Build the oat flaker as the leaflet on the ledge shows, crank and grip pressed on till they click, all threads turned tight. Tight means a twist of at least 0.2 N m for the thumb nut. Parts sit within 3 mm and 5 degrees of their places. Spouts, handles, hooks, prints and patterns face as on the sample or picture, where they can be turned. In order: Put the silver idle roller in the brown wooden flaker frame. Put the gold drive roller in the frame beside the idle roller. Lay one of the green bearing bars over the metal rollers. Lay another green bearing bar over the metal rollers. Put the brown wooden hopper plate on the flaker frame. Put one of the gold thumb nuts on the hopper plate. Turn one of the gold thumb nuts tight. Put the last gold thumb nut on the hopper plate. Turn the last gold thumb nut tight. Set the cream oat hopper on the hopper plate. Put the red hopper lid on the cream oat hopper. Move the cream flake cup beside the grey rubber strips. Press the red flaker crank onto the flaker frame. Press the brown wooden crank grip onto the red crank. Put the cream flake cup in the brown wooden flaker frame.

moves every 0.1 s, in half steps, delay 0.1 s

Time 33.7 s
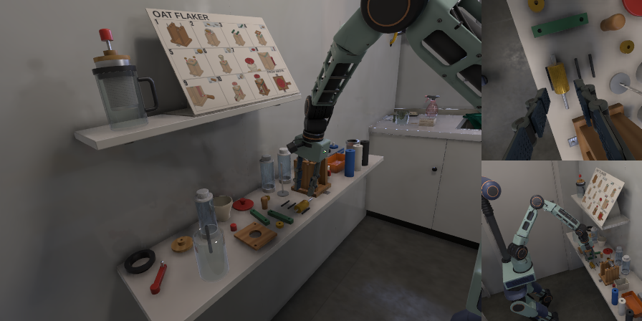C519 R545596444487598515433480571040e566476362

hold
hold
hold
R500516504
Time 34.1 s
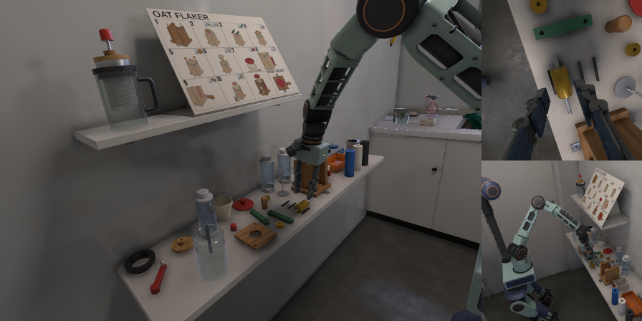C519 R545598443487598514433481571040e564478363

R498532506500502500500e480522512
R496538505e478526513
R494536504e485520516
R498534506500500500500e489518517
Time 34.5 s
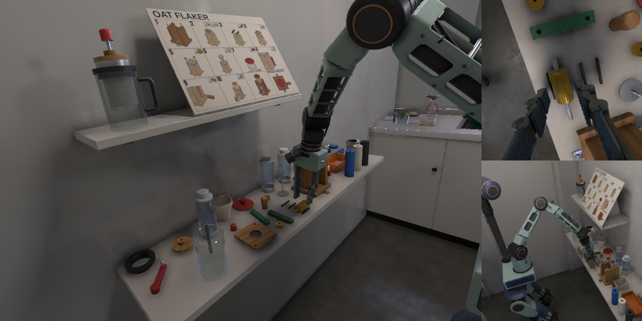C519 R544604444488598514433481572040e561481365

R498530506e492516514
R497524501e494512510
R497516501e495508507
R499508502e498504506
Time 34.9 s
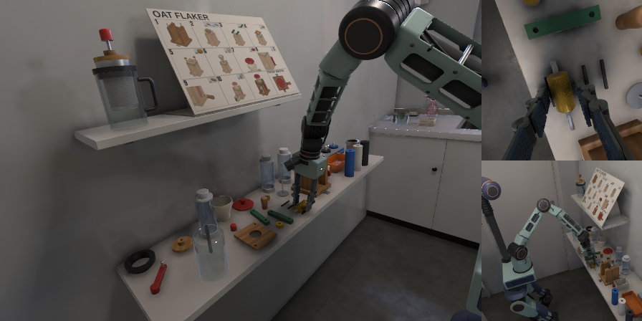C519 R544610445488598514433481572040e559485368

Re499502502
R500500500
R500500500500500500481
R500500500
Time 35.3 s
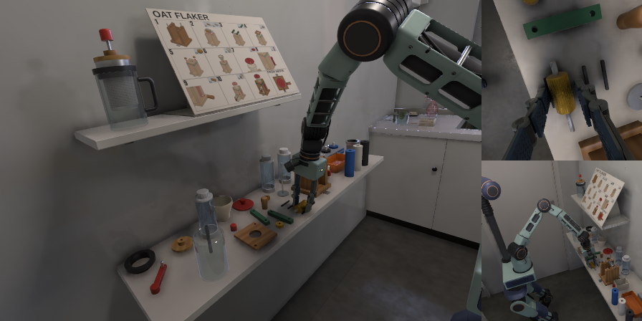C519 R544611445488598514433481572040e559486369

hold
hold
hold
hold
